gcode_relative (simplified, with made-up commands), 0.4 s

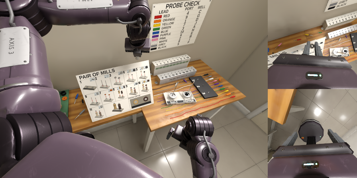R 372 -57 90, 0 0 -100, 0 -100 0, 110. L 582 320 334, 48 27 -83, 49 -87 0, 15. Base. Head 33 49. Camera 123 44 676, 54 36 -76, 55 -84 0

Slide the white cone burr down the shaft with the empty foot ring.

T1 G91 G1 X-0.4 Y-0.6 Z0.1 A0.1 B0.0 C0.0 S110.0
T2 G91 G1 X-0.5 Y-0.8 Z0.5 A0.0 B0.0 C0.0 S12.9
M100 (base) 16.8 -55.3 -10.0
